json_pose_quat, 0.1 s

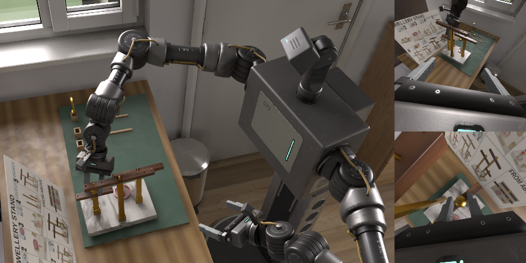R 656 -199 188, 26 34 -90, 79 -62 0, 33. L 415 141 357, 33 -83 -46, -94 -30 -13, 110. Base. Camera 885 645 1503, -38 -53 -76, -87 49 9
{"right": {"position": [0.656, -0.199, 0.188], "rotation": [0.097, -0.877, -0.427, -0.196], "gripper": 0.033}, "left": {"position": [0.415, 0.141, 0.357], "rotation": [0.261, 0.670, -0.530, 0.450], "gripper": 0.110}, "base": [0.000, 0.000, 0.000]}

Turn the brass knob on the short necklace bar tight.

{"right": {"position": [0.656, -0.198, 0.188], "rotation": [0.135, -0.769, -0.600, -0.172]}, "left": {"position": [0.416, 0.141, 0.357]}}
